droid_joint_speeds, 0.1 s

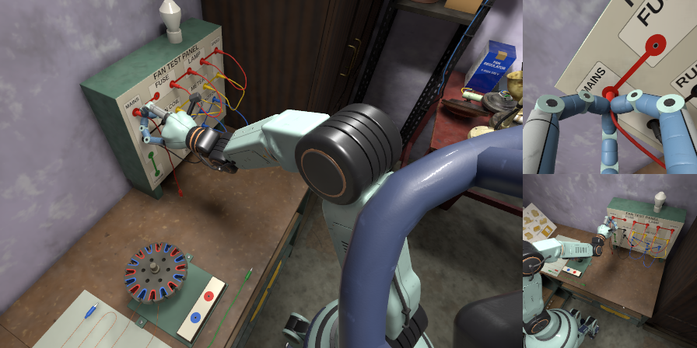R joints 20 16 113 154 51 11, 649 -150 366, 100 0 1, 1 -16 -99, 3, tips 0 -8 133, 9 5 133, -9 5 133. Torso joints 265. Base. Camera 140 236 852, 26 -58 -77, -88 -46 5

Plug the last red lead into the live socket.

[0.00, 0.00, 0.01, 0.00, 0.01, 0.00, 1.00, 0.000, -0.003, -0.012, -0.028, -0.021, -0.017, 0.033, -0.020, -0.017, 0.000, 0.000, 0.000, 0.00]
